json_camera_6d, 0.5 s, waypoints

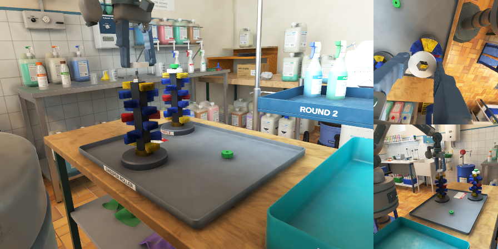R -152 -158 643, -3 97 23, -79 12 -60, 56. Camera 303, -4 -96 -28
{"arm": {"position": [-0.152, -0.158, 0.643], "rotation": [0.609, 0.200, -0.767, -0.793, 0.120, -0.598], "gripper": 0.056}}

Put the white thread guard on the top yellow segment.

{"arm": {"position": [-0.154, -0.124, 0.650], "rotation": [0.609, 0.201, -0.767, -0.792, 0.119, -0.598], "gripper": 0.047}}
